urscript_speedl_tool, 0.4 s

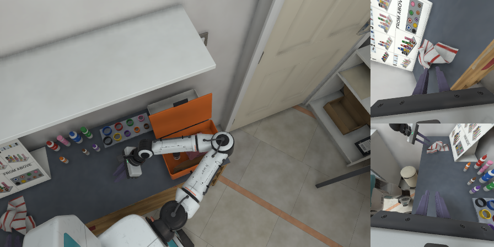R -318 1112 226, -61 74 -28, -30 11 95, 20. L -798 1232 -32, -56 58 59, 61 77 -18, 24. Base. Camera 1281, 0 91 40, 100 1 0

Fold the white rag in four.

speedl(in_tool([0.033, -0.015, 0.062, 0.21, 0.39, -0.44]), a=5) # right
rq_move(215) # right
speedl(in_tool([-0.002, 0.008, 0.017, 0.13, 0.01, -0.07]), a=5) # left
rq_move(213) # left
set_base([0.000, 0.000, 0.000])
